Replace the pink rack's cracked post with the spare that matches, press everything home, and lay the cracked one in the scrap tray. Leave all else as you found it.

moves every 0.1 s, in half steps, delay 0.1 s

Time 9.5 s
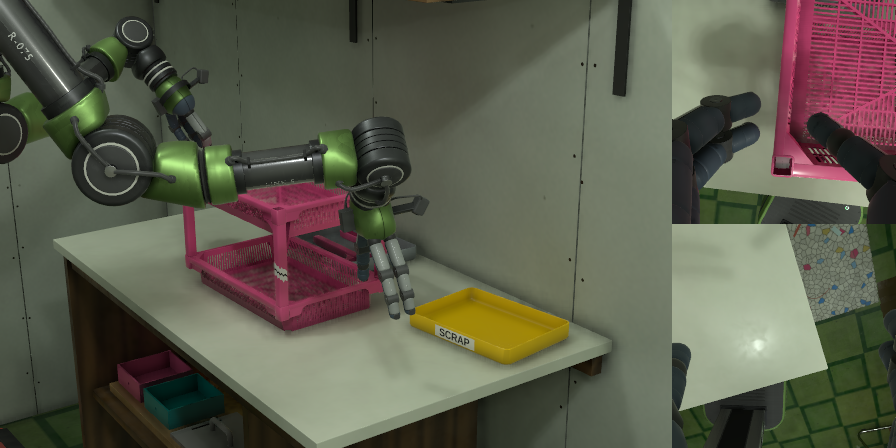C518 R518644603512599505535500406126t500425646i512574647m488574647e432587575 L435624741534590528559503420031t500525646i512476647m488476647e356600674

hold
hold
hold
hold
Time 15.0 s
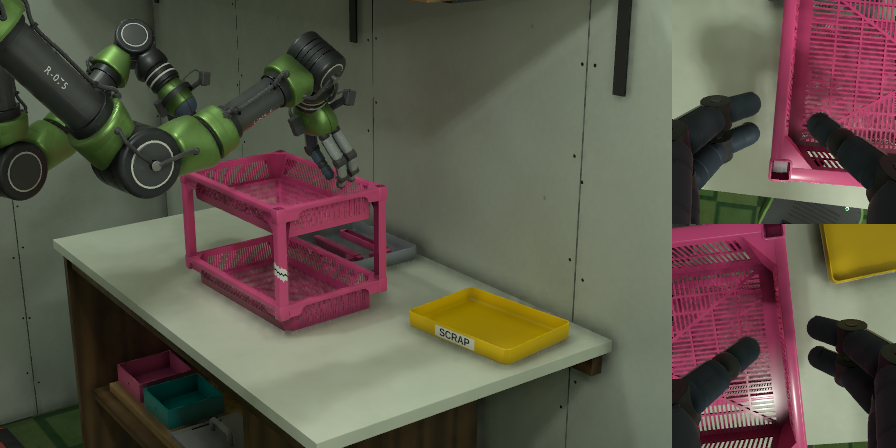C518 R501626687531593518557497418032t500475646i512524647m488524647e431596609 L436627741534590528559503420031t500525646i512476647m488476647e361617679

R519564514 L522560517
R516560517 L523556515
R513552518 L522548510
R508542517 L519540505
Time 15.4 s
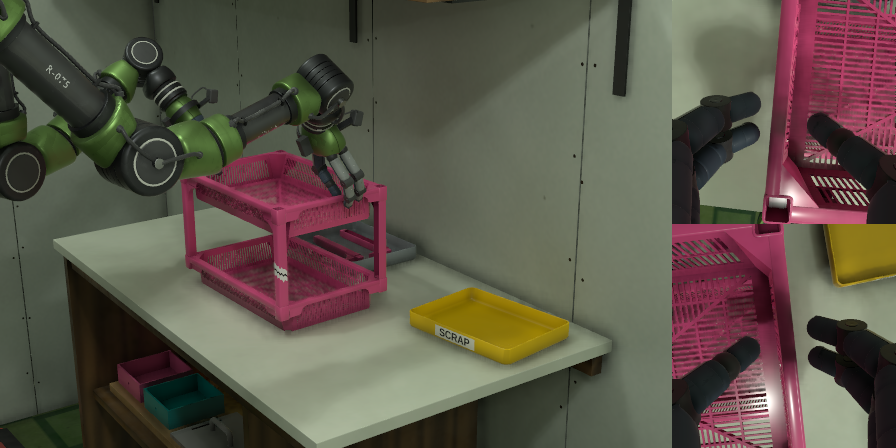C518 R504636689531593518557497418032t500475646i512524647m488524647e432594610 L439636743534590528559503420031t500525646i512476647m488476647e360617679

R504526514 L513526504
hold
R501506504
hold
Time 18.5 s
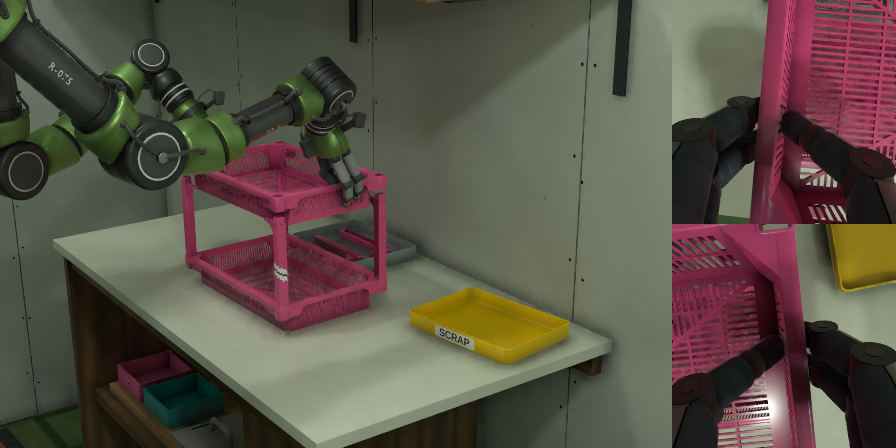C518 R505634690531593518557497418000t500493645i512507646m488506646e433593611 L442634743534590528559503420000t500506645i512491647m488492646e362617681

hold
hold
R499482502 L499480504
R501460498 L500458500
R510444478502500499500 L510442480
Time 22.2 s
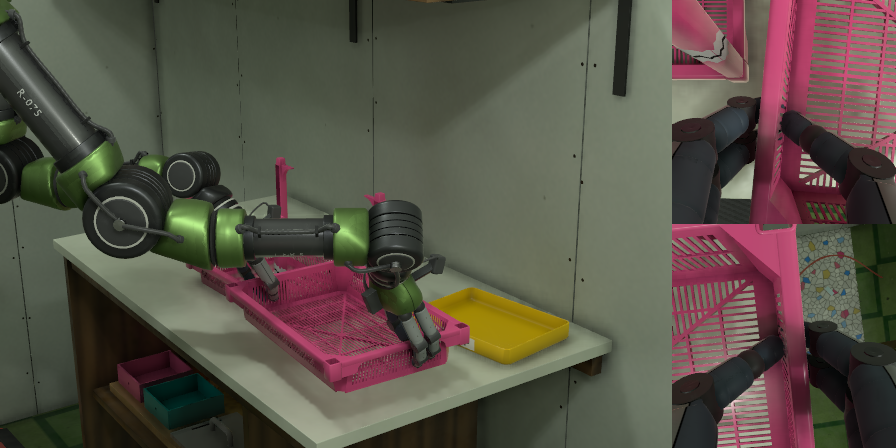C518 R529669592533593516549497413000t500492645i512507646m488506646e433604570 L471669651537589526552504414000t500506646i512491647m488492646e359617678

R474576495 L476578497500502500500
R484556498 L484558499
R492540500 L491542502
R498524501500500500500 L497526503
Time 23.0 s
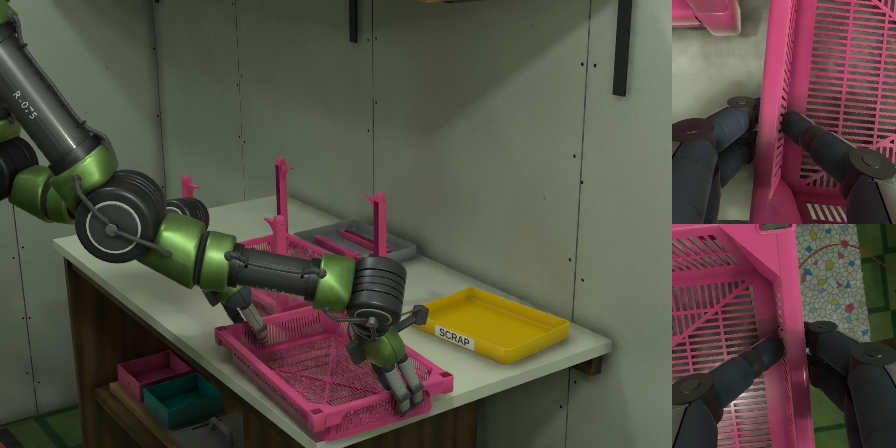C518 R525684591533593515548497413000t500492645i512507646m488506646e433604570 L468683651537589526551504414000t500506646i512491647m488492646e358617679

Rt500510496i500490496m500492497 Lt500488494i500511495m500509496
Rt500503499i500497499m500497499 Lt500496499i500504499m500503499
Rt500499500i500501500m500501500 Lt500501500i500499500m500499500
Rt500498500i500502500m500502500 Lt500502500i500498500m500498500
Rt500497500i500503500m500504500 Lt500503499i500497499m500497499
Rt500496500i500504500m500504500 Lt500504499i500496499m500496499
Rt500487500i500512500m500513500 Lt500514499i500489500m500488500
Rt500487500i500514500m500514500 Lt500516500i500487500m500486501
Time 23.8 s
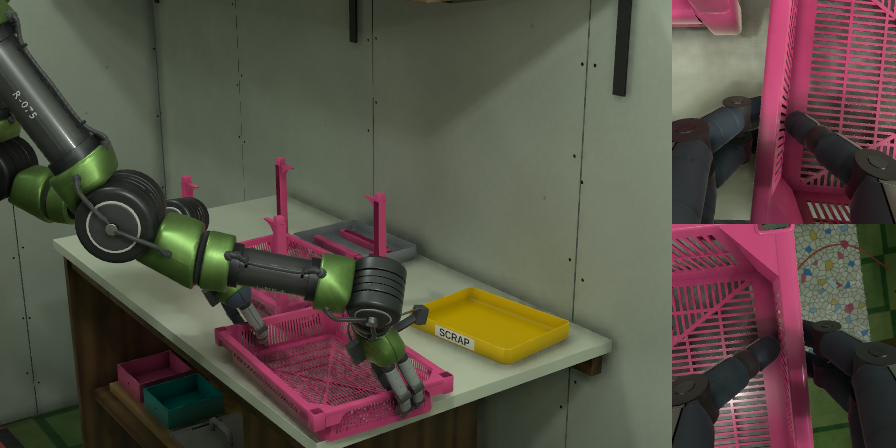C518 R525684591533593515548497413010t500485645i512512647m488512646e433604570 L467683651537589526551504414009t500513645i512486646m488487646e357617679

Rm500512500 Li500490500m500490501
Lt500506500i500495500
Lm500498500
hold
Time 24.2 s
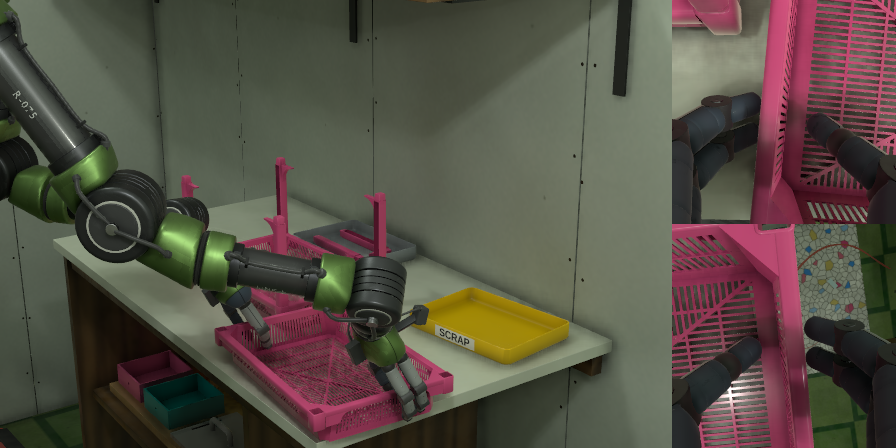C518 R525684591533593515548497413031t500475645i512523647m488524646e433604570 L467683651537589526551504414031t500525645i512476646m488477647e357617679

R498498499 L498498501
R495482495 L489484501
R491462487 L480464498
R482434482 L469436493
R471416485501500498500 L461414491500498500500
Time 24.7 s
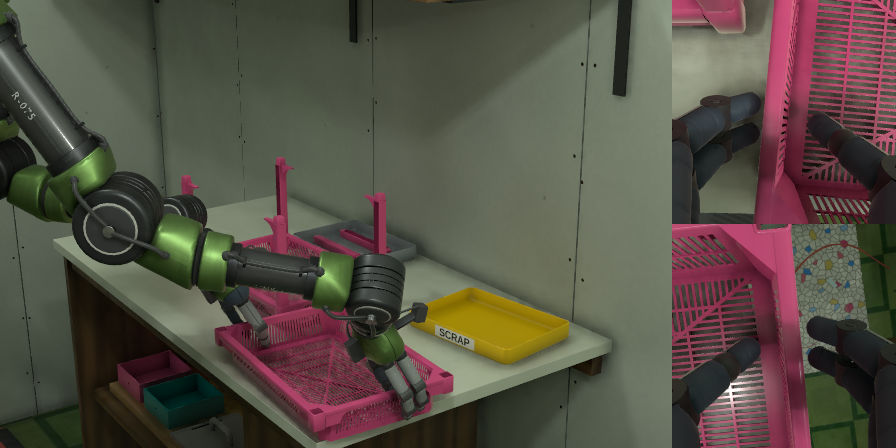C518 R524679589533593515548497413031t500475645i512524647m488524646e430606569 L465679650537589526551504414032t500525645i512476646m488476647e355617680

R450418515507500491500 L461414520498486501500
R432432549511498482500 L469424560495472503500
R420454583515496475500 L477442597494460507500
R415468603519496470500 L485456618492452506500
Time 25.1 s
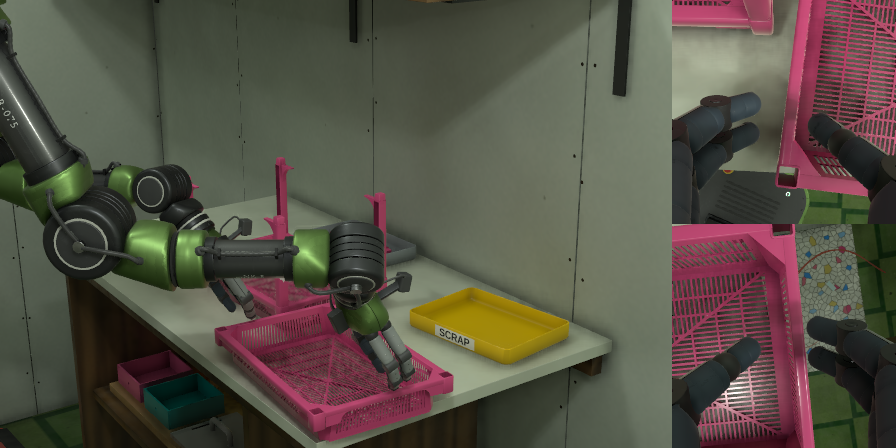C518 R516668592538590519549497413031t500475645i512524647m488524646e415612570 L460667654534590527558503418032t500525645i512476646m488476647e348617682

R411478614521494469500 L490470630492450506500
R411482616522494467500 L495478634492450506500
R412484619522494467500 L496488638494450507500
R413484617522496465500 L500494639494450507500
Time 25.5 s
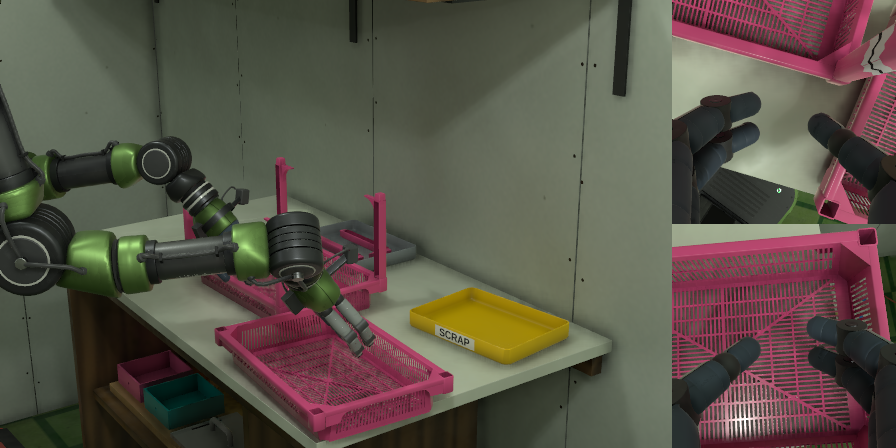C518 R503664610552580529551498414031t500475645i512524647m488524646e395617572 L458662674523593530577501436032t500525645i512476646m488476647e346616679

R412484619522496465500 L503502642493448504500
R413484617522496467500 L507508643493448504500
R413484617522494467500 L511516644493448504500
R413484617522494467500 L513522643493450504500
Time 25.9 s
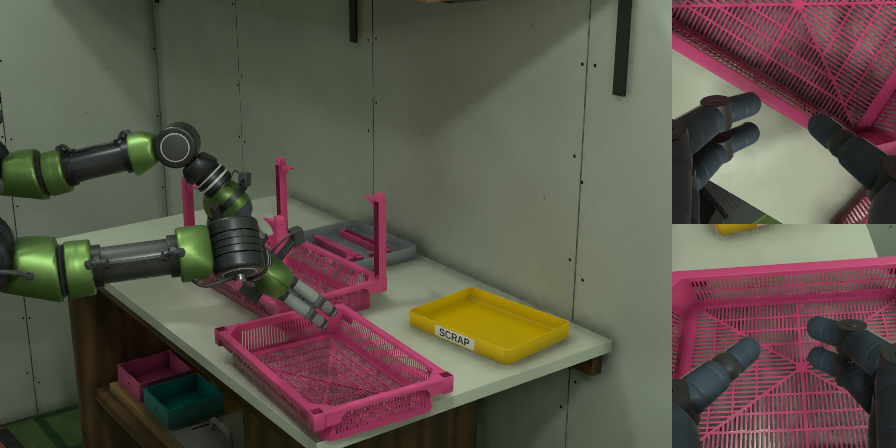C518 R487660631567563540552498415031t500475645i512524647m488524646e378617569 L458662699511595530593501463032t500525645i512476646m488476647e351617677

R415484617524494465500 L515528637493452502500
R415486617524494467500 L516530627493456502500
R419488610521494469500 L512528603496464501500
R423490603519494470500 L511522578496474501500
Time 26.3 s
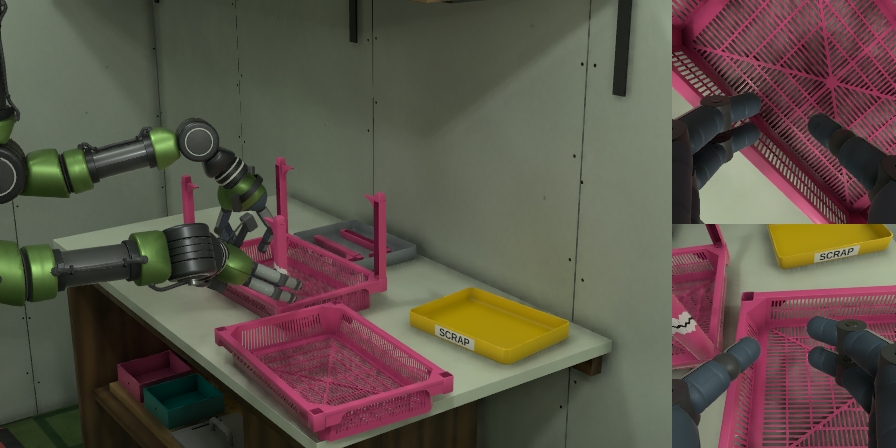C518 R476657647575547548554499416031t500475645i512524647m488524646e371616562 L460666717503596528599502485032t500525645i512476646m488476647e360617678

R439492583515496475500 L508514546498484499500
R456494560511498482500
R475498537507498490500
L501502504
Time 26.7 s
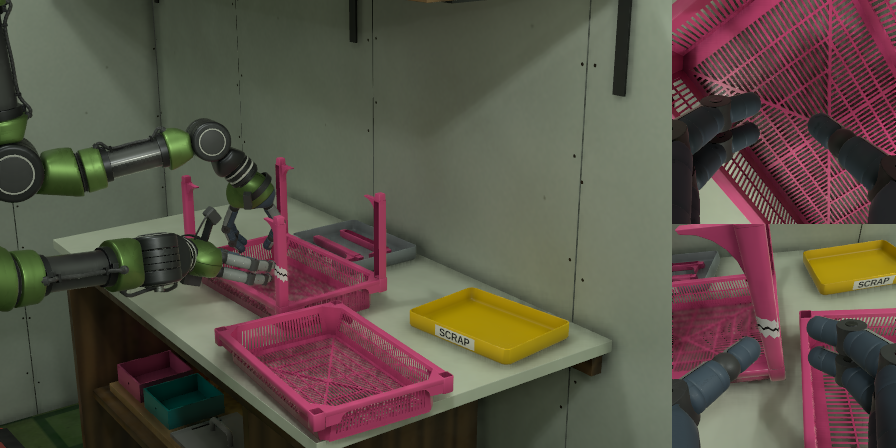C518 R466655660579532552555499417031t500475645i512524647m488524646e373616559 L460668724500596527600501494032t500525645i512476646m488476647e363617679

hold
R499500504
hold
hold
R516504511
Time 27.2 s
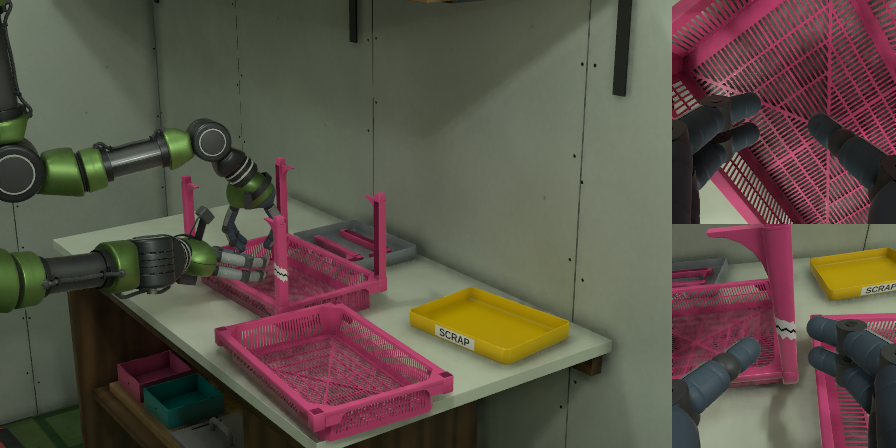C518 R465655661579531553556499417031t500475645i512524647m488524646e373616558 L460668725500596527600501494032t500525645i512476646m488476647e363617679

R529506516
R540510526
R544514529
R540514526
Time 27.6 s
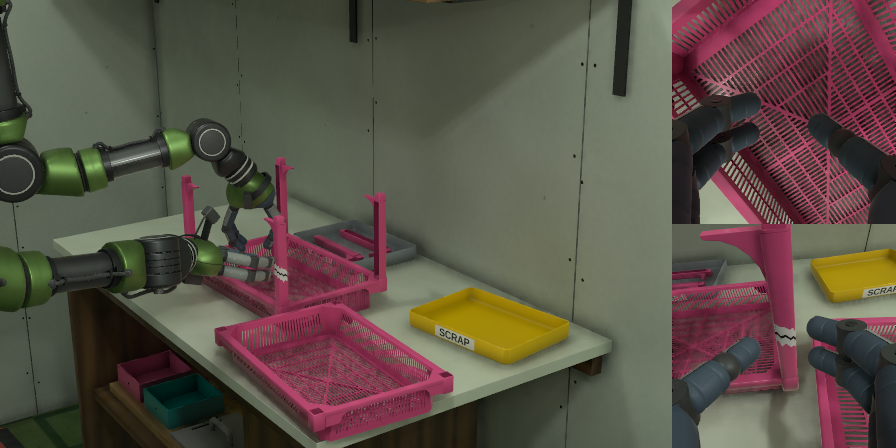C518 R469656664579531553556499417031t500475645i512524647m488524646e376617563 L460668725500596527600501494032t500525645i512476646m488476647e363617679

R535512522
R523510515
R512506510
hold
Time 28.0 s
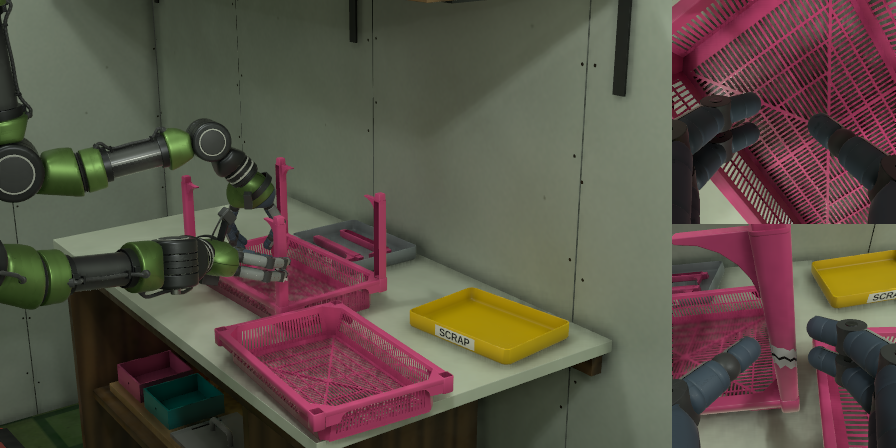C518 R474658667579531553556499417031t500475645i512524647m488524646e380617566 L460668725500596527600501494032t500525645i512476646m488476647e363617679

hold
hold
Rt500504500i500495500m500495500
hold
Rt500504500i500495500
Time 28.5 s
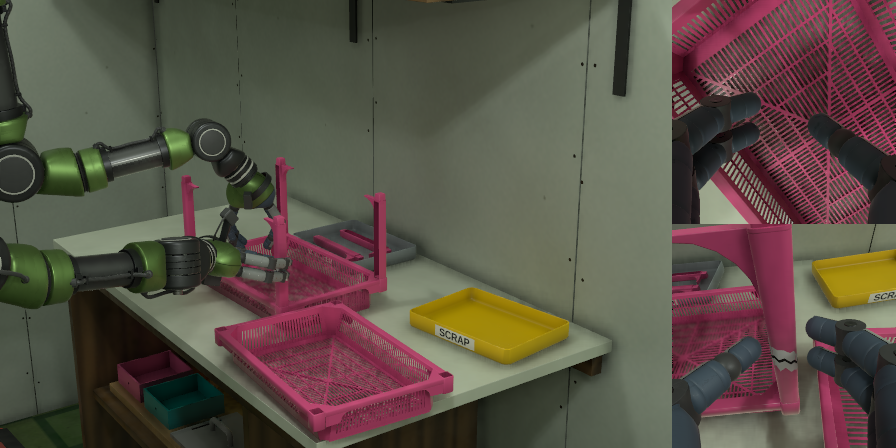C518 R474658667579531553556499417026t500478645i512521647m488521647e380617566 L460668725500596527600501494032t500525645i512476646m488476647e363617679

Rt500504500i500495500m500495500
Rt500504500i500495500m500495500
Rt500504500i500495500m500495500
Rt500504500i500495500m500495500
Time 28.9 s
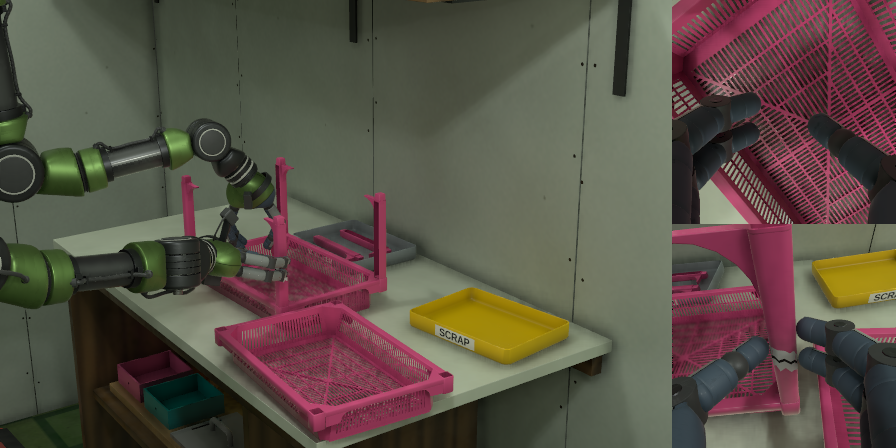C518 R474658667579531553556499417016t500482645i512515647m488515647e380617566 L460668725500596527600501494032t500525645i512476646m488476647e363617679

Rt500499500i500495500m500495500
Rt500502499i500498499m500499499
Rt500505498i500497498m500498498
R501496502i500499499m500499499
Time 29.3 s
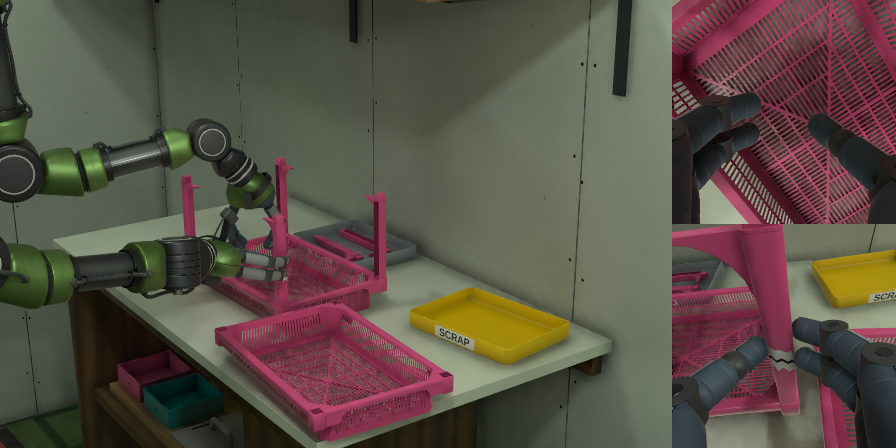C518 R474658667579531553556499417015t500482645i512514647m488514646e380617566 L460668725500596527600501494032t500525645i512476646m488476647e363617679

R501486502i500497499m500497499
R501478502
R501472502
R501478502
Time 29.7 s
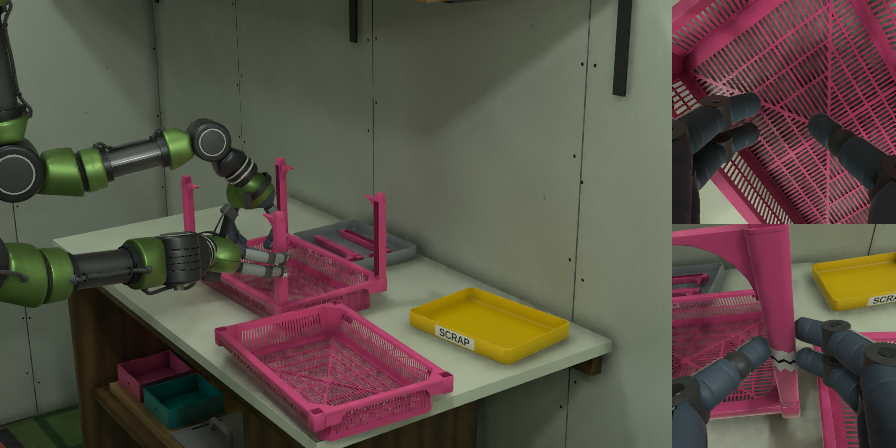C518 R474655667579531553556499417014t500483645i512514647m488515646e380617566 L460668725500596527600501494032t500525645i512476646m488476647e363617679

R501484502
hold
hold
hold
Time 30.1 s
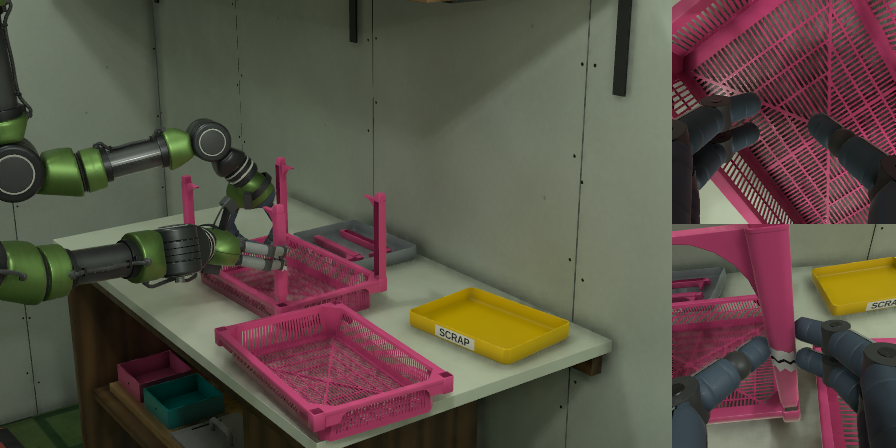C518 R474653667579531553556499417014t500483645i512514647m488515646e379617565 L460668725500596527600501494032t500525645i512476646m488476647e363617679

R501502502
R501500502 L503500503
R501488502 L511488505
R501472502 L522472510
R501452502 L536450519
R501440502 L549432524
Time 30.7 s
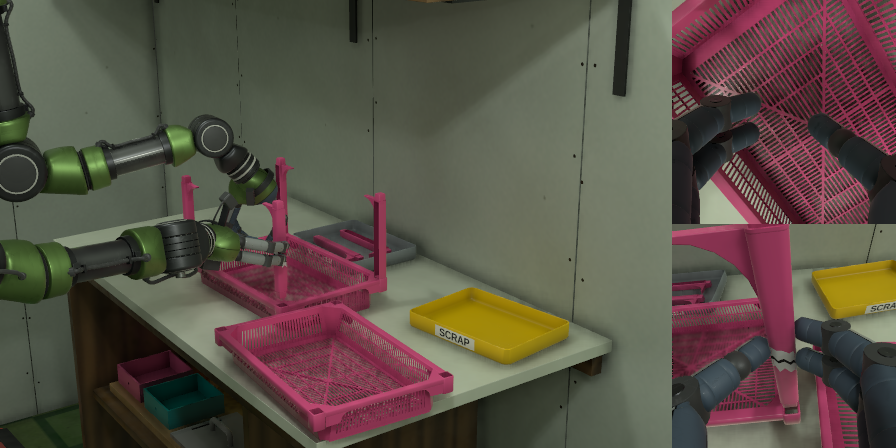C518 R474649667579531553556499417014t500483645i512514647m488515646e379617565 L463664725500596527600501494032t500525645i512476646m488476647e365617680

R501440502 L556420528
R501452502 L556420528
R501468502 L547432524
L536450519
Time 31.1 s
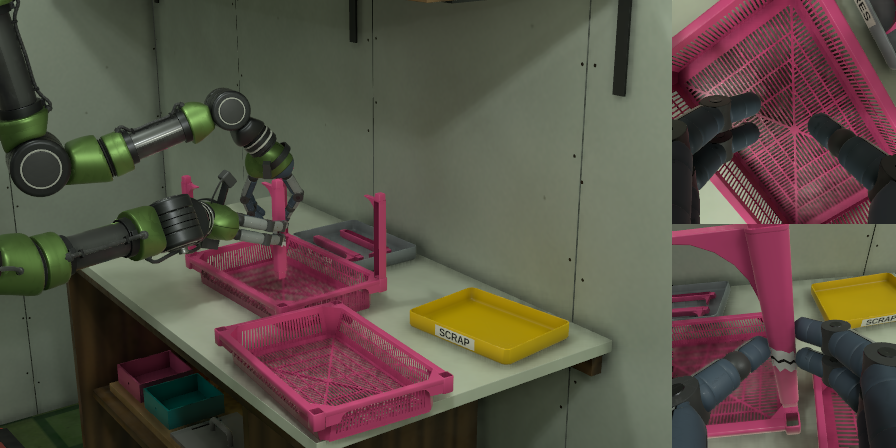C518 R474641667579531553556499417014t500483645i512514647m488515646e378617564 L471652729500596527600501494032t500525645i512476646m488476647e375616685

L521470512
R501500502
hold
hold
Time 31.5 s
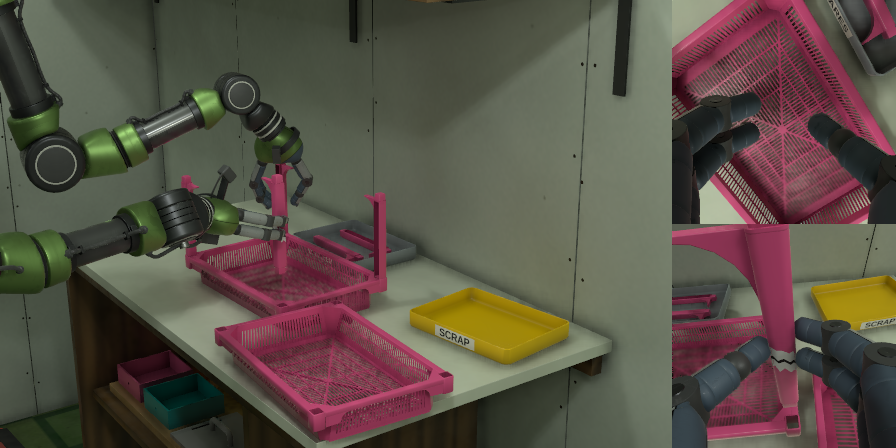C518 R474640667579531553556499417014t500483645i512514647m488515646e378617564 L474648731500596527600501494032t500525645i512476646m488476647e379615686

hold
hold
B506498500
B516494500
L506504502 B528489500
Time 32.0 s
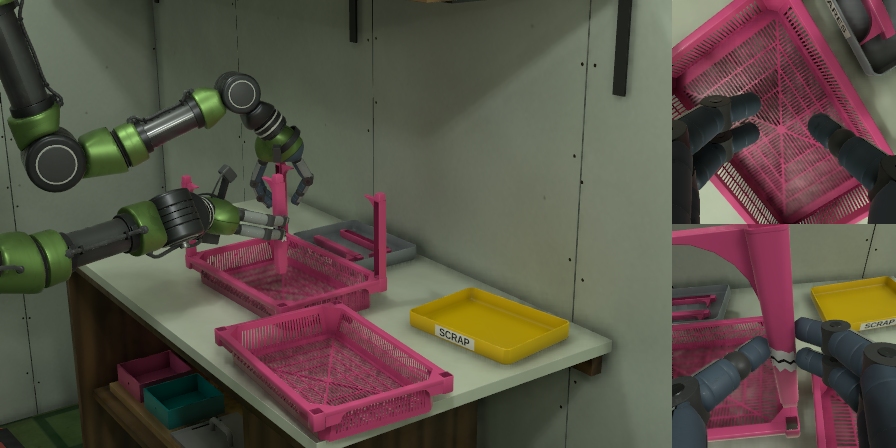C518 R476639666579530553556498417014t500483645i512514647m488515646e381617564 L475647730501596527600501494032t500525645i512476646m488476647e382615686

B538485500
B546482500
L508506502499500502500 B552480500
B555479500
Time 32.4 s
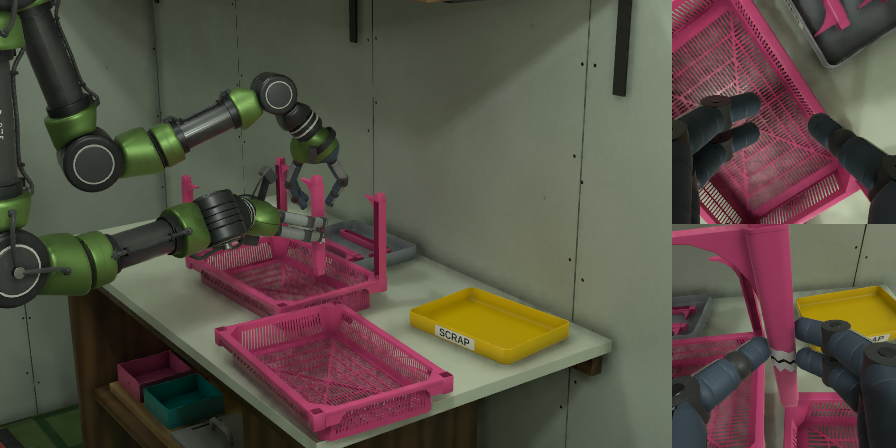C518 R497640664579531553556499417014t500483645i512514647m488515646e401617562 L497648727500596527600502494032t500525645i512476646m488476647e402615683

B557478500
B555479500
B552480501
L504504501 B546483501
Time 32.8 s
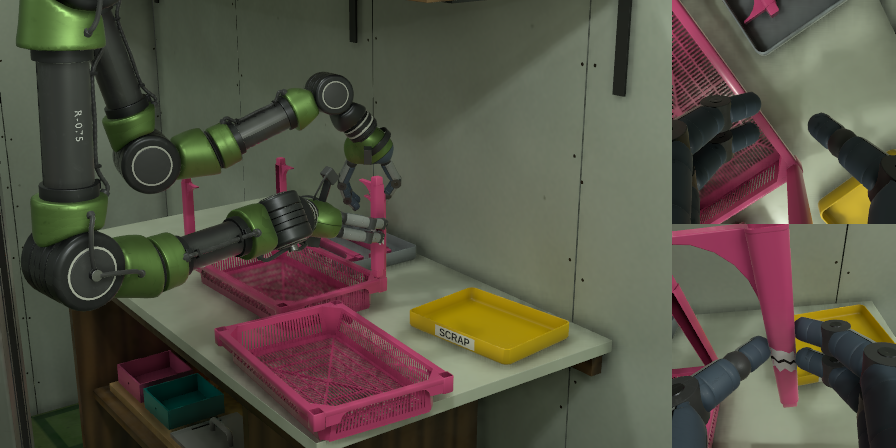C518 R521640661579531553556498417014t500483645i512514647m488515646e425617558 L520647725500596527600501494032t500525645i512476646m488476647e427615680

B538486500
B528489499
B518493500
hold
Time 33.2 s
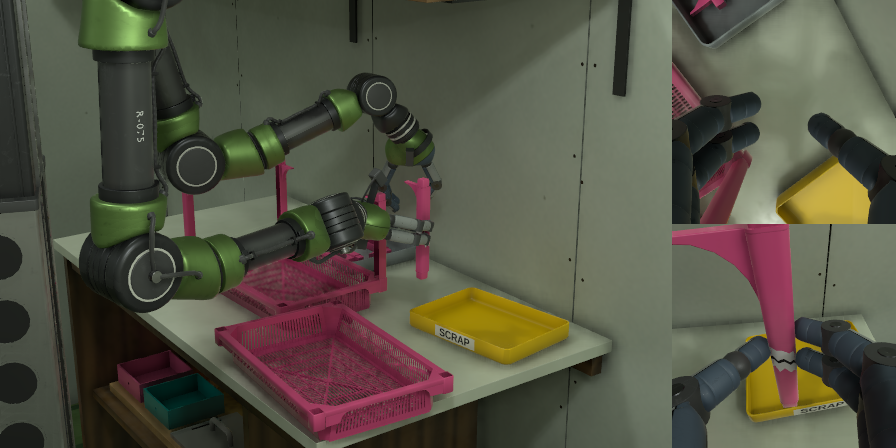C518 R536640659579531553556499417014t500483645i512514647m488515646e439617556 L536648722500596527600502494032t500525645i512476646m488476647e441615678

hold
hold
hold
hold
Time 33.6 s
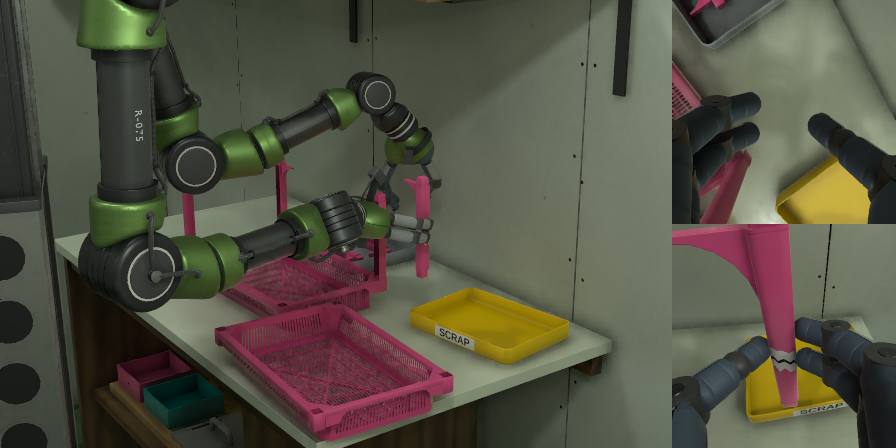C518 R534640659579531553556498417014t500483645i512514647m488515646e439617556 L534647723500596527600501494032t500525645i512476646m488476647e441615678

hold
hold
hold
hold
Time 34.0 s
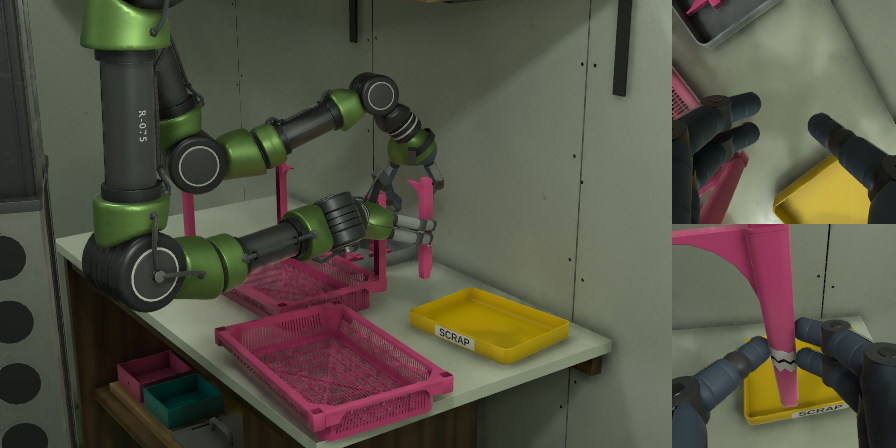C518 R535640659579531553556499417014t500483645i512514647m488515646e439617557 L535647723500596527600502494032t500525645i512476646m488476647e441615678

hold
hold
R506506502501502504500 L497510518500494500500
R508508502503506511500t500507498i500493497m500494498 L489518538498488499500
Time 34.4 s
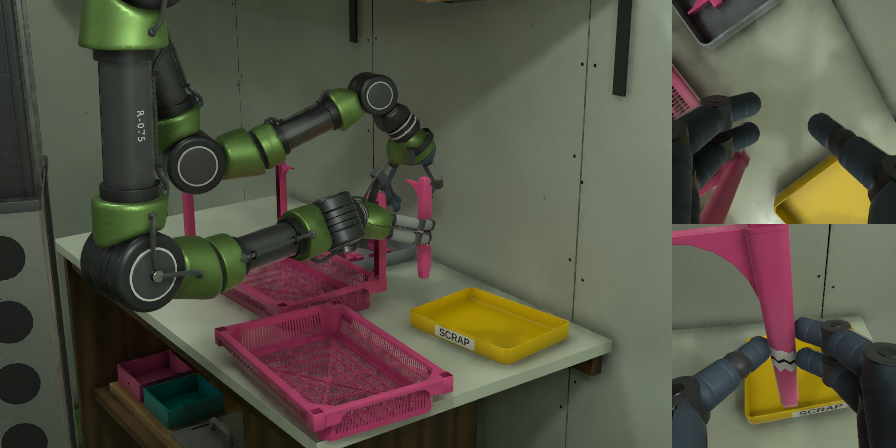C518 R535640659579531553556499417014t500483645i512514647m488515646e439617557 L535648723500596527600502495032t500525645i512476646m488476647e441615678

R513514504505512520500t500508497m500493498 L476528570496480499500
R517520505507518527500 L467538593494474498500
R523526507507522533500i500493498 L461544614494468500500
R526528510508524538500 L459550622494466500500
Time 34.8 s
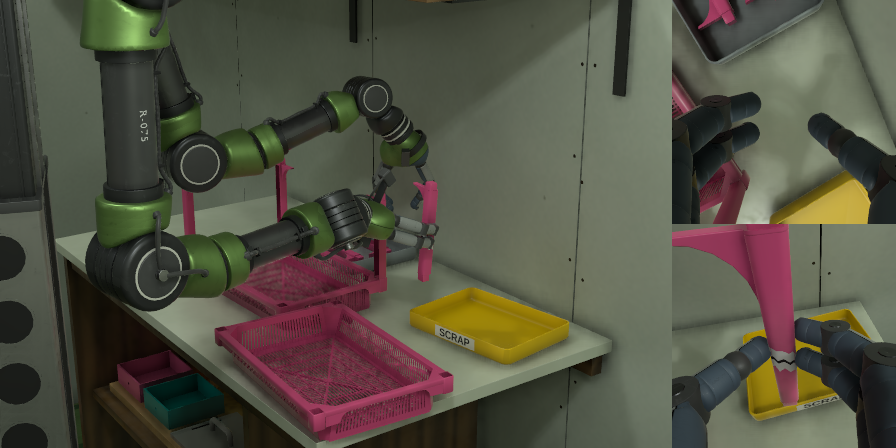C518 R537642659579539548549508413013t500483645i512514646m488514646e441617558 L530652736497597524600501507032t500525645i512476646m488476647e441614681

R528528510509526540500 L458550627494464500500
R529530508509526542500 L456552627494464498500
R527528508511526543500 L455550629494464498500
R527530506509526542500 L455550629496464499500
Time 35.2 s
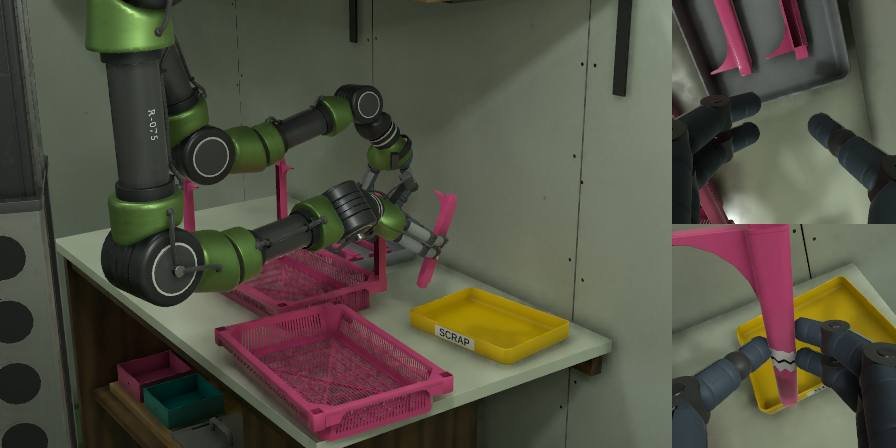C518 R541647661574555539533522408013t500483645i512514647m488514646e446617562 L523660756493598519596501527032t500525645i512476646m488476647e443613688

R529530506511528543500 L455550629496462499500
R529530506509528542500 L454550626496462501500
R529530506509528542500 L457548621496464501500
R529530506509526542500 L460544611496468499500
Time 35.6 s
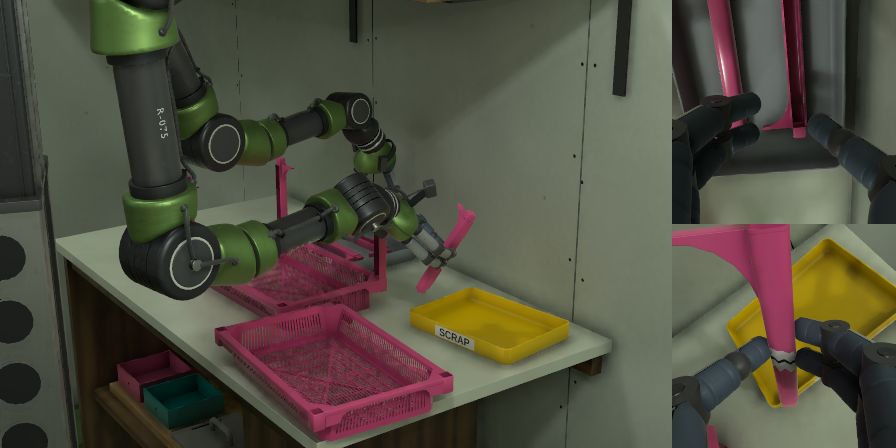C518 R545652662565569532512532406013t500483645i512514647m488514646e451617567 L515668776490599514589502546032t500525645i512476646m488476647e447609698

R529532506511526543500 L469536589496474499500
R529530506511526543500 L478526564498482499500
R529530506509526542500 L487514538498490499500
R529530506509526542500
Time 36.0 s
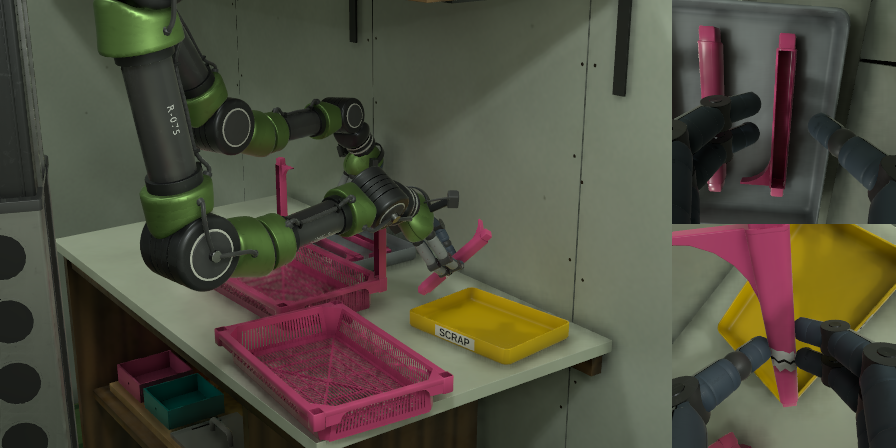C518 R549657663552581527491537408013t500483645i512514647m488514646e457616573 L511672788489599511583503556032t500525645i512476646m488476647e450605706

R531530507509528540500 L500504506500498500500
R532530505511528541500
R530532504509526542500
R530532504509526542500
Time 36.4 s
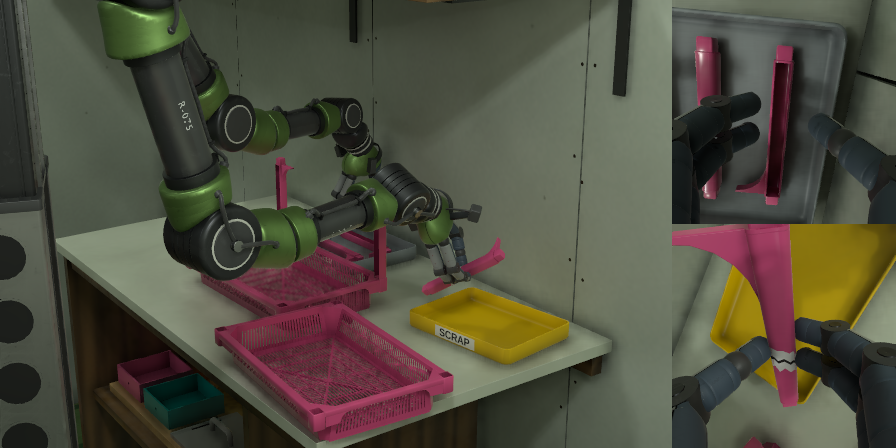C518 R553661664537590525469537413013t500483645i512514647m488514646e464614578 L510673789489599510582503557032t500525645i512476646m488476647e450605707

R530530504509526542500 L502502499
R532530505509528542500
R530530504511526543500
R532532505509526540500
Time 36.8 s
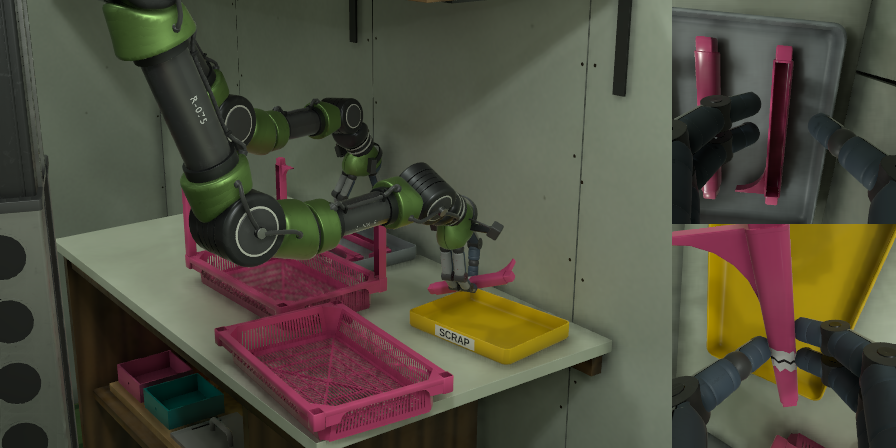C518 R557666665519595526449532420013t500483645i512514647m488514646e472611583 L510673789489599511582503557032t500525645i512476646m488476647e450605707

R530532504509526540500
R530532504509526540500
R528530504508524538500
R524526503508520531500
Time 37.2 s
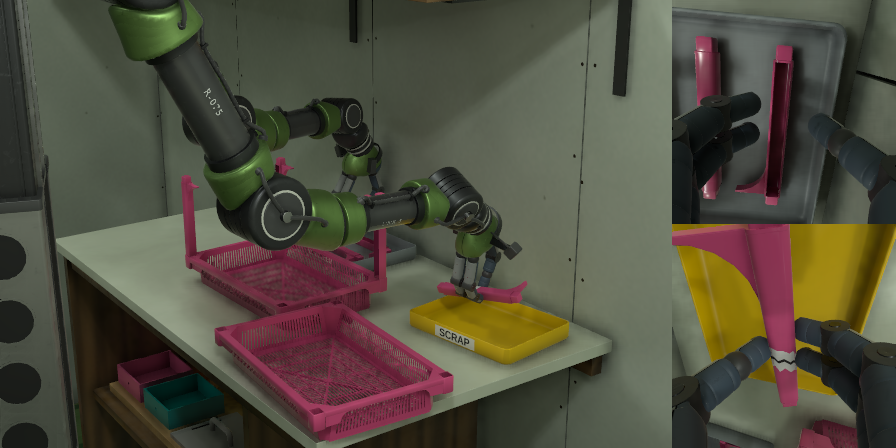C518 R562671666500595530430521431013t500483645i512514647m488514646e481607588 L510673789489599511582503557032t500525645i512476646m488476647e450605707

R518520501506516524500
R514514502504510516500
hold
hold
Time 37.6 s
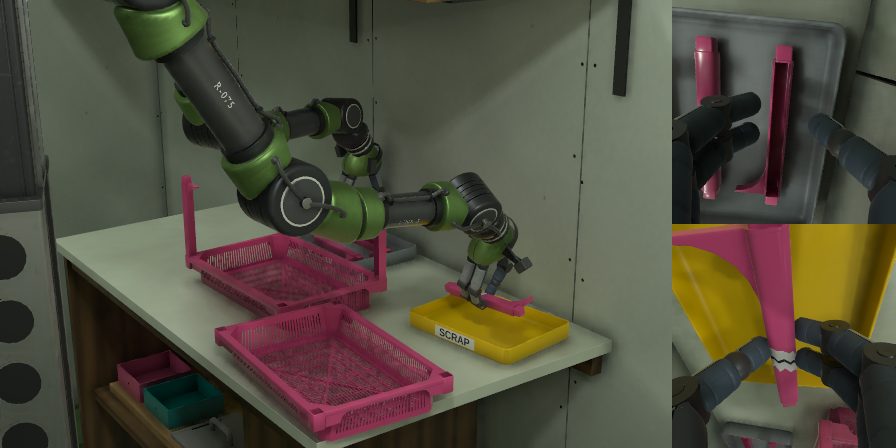C518 R563673666493594532425516436013t500483645i512514647m488514646e486604590 L510673789489599511582503557032t500525645i512476646m488476647e450605707

R502504499
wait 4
R505506497 L503502497
L504500495
hold
L503502497
